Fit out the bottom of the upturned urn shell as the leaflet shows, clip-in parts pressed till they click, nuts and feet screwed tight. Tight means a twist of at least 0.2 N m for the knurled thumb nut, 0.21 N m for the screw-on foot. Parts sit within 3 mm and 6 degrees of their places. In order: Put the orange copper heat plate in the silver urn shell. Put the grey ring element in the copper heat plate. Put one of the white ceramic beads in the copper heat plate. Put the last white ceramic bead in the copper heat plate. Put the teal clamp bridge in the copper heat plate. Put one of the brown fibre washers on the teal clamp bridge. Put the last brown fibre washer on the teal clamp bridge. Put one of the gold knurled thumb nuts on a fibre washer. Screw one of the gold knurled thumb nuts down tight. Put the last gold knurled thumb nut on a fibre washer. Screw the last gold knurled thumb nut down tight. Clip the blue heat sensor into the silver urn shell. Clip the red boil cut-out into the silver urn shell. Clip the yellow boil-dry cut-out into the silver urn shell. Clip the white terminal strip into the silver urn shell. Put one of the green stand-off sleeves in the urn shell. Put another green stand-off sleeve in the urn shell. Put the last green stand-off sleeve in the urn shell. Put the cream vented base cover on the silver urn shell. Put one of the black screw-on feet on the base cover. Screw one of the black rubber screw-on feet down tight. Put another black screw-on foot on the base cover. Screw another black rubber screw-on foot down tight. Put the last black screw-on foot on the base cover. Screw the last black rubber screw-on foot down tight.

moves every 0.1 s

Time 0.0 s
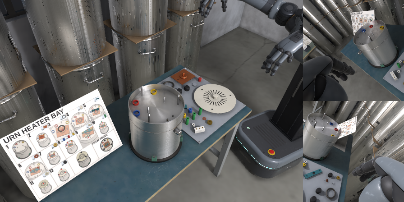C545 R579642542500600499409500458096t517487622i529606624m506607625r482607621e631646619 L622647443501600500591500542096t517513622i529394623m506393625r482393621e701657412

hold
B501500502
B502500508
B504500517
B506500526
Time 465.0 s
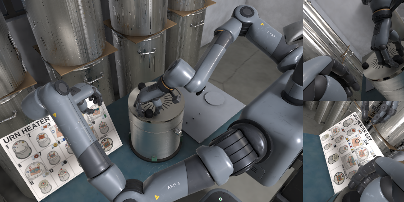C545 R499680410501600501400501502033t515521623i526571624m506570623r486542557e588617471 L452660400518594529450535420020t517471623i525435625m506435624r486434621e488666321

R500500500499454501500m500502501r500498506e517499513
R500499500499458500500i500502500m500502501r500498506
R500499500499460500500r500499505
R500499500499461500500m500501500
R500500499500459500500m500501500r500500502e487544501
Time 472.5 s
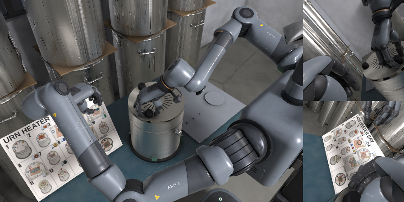C545 R499681410501600501400501498034t514521623i526572624m506571624r486543556e589619472 L452660400518594529450535420020t517471623i525435625m506435624r486434621e488666321

R500500501499454500500t502499500i500501500m500502500r500499505e515497511
R500499500499456500500r500500506
R499498500499459501500r500499506
R500500499499460500500t501500500e494529503
R500501499500456499500r500498504e483552497
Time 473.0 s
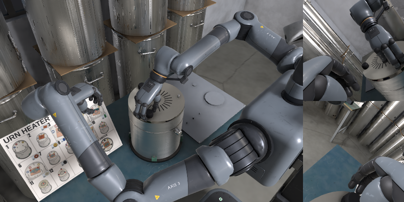C545 R499680410500600501433500426036t516520623i526573624m506573624r487541565e592624476 L452660400518594529450535420020t517471623i525435625m506435624r486434621e488666321

R500501500500453499500e477551488
R501500500500450499500i499494500m500495500
R501499499500448499500i499490500m500489500
R501499498500461499500t500504500i500499500m500500501
R501499498500482499500t501510499i500499499m500500499r500501498
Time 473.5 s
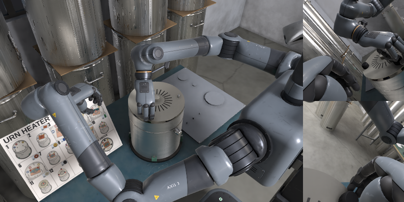C545 R499680410499600500507500400031t517520624i525567625m506567625r487540566e578640465 L452660400518594529450535420020t517471623i525435625m506435624r486434621e488666321

Rt501514498i500500499m500500499r500500497
Ri500497499r500500497
R502500498t501512498r500500497
R501500497501514499500t501511498i500497500m500498500r500500497
R501500497501537499500r500500497e524495527
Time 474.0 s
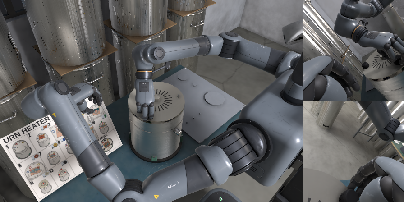C545 R498681411500600501491501400025t516524623i525566624m506565623r487540562e578640466 L452660400519594529450535420020t517471623i525435625m506435624r486434621e488666321

R502500498500549499500r500500497
R503500498500550500500t503511498
R502500496500548500500t504510498r500501497e523474517
R502500496499546500500t504509498i500497499e516476510
R502500496500545500500e509487505
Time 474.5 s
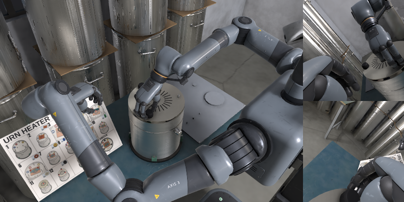C545 R499681411500600500416500445024t514526623i525566624m506565623r487541558e592630477 L452660401519594529450535420020t517471623i525435625m506435624r486434621e488666321

R501500496500546500500t505509498r500501499e499496499
R500500496500549500500e490496492
R500500496501551500500r500501499e482493485
R499500496501554501500r500501499e475493478
R499499496501556501500i500496499e469493470
